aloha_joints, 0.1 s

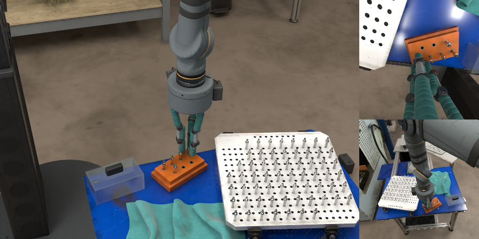R joints 46 12 77 108 1 -5 -20, 330 -369 54, 0 1 -100, -59 -81 0, 15. Torso joints 855. Base. Camera 33 -1279 900, 23 75 -62, 96 -28 1
[0.803, 0.206, 1.338, 1.881, 0.010, -0.080, -0.350, 0.12, 0.855, 0.000, 0.000, 0.000]

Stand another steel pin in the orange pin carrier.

[0.808, 0.206, 1.258, 1.918, -0.008, -0.030, -0.361, 0.12, 0.855, 0.000, 0.000, 0.000]
